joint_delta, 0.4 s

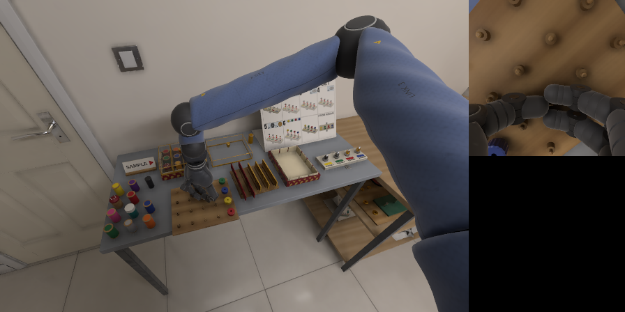R joints 101 3 -110 111 -67 4 134, 568 161 15, -1 0 -100, 47 88 0, 0, tips 0 -10 158, 15 6 159, -15 6 159. Torso joints 653. Base. Head 4 43. Camera 139 4 653, 72 5 -69, 7 -100 0

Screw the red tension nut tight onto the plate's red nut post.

R501495494473505509479500t500501500i500499499m500499499 T502 B500500500 E500500
